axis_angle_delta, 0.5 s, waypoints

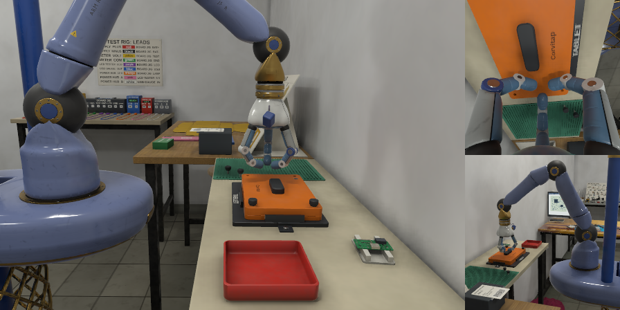R 484 41 862, 0 1 -100, -80 60 0, 20, tips 0 -18 133, 16 9 133, -15 9 133. Base. Camera 398 -673 1047, 1 98 -22, 100 -1 1

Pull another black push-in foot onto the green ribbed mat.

position: 6.2 -14.4 -0.2; rotation: -0.07 -0.04 -1.00 8.0; gripper: 2.0; thumb: 0.0 0.0 0.0; index: 0.0 0.0 0.0; middle: 0.0 0.0 0.0
